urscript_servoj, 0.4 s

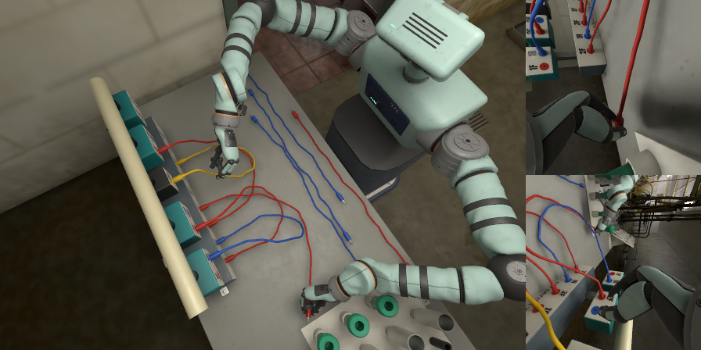R joints 120 57 -83 84 115 -41 -37, 683 -36 261, 69 7 -72, 0 100 10, 12, tips 13 22 105, 13 56 105, 6 37 62. L joints 108 88 -110 107 40 -39 40, 644 383 55, 47 54 -70, -75 66 0, 3, tips 14 -29 105, 13 -51 106, 6 -37 54. Torso joints 131. Base. Camera 694 240 912, -15 -30 -94, -87 50 -2
servoj([2.0944, 0.9953, -1.4419, 1.4637, 2.0154, -0.7146, -0.6489]) # right
rq_move(217) # right
set_thumb([0.013, 0.022, 0.105]) # right
set_index([0.013, 0.056, 0.105]) # right
set_middle([0.006, 0.037, 0.062]) # right
servoj([1.8819, 1.5328, -1.9148, 1.8651, 0.6943, -0.6734, 0.6948]) # left
rq_move(247) # left
set_thumb([0.014, -0.029, 0.105]) # left
set_index([0.013, -0.051, 0.106]) # left
set_middle([0.006, -0.037, 0.054]) # left
set_torso([0.131])
set_base([0.000, 0.000, 0.0000])

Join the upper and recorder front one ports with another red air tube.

set_index([0.012, 0.057, 0.106]) # right
set_middle([0.005, 0.037, 0.062]) # right
servoj([1.8954, 1.5374, -1.9185, 1.8677, 0.7114, -0.6663, 0.6721]) # left
rq_move(255) # left
set_thumb([0.015, -0.040, 0.101]) # left
set_index([0.015, -0.040, 0.102]) # left
set_middle([0.006, -0.038, 0.053]) # left
set_base([0.000, 0.000, -0.0001])
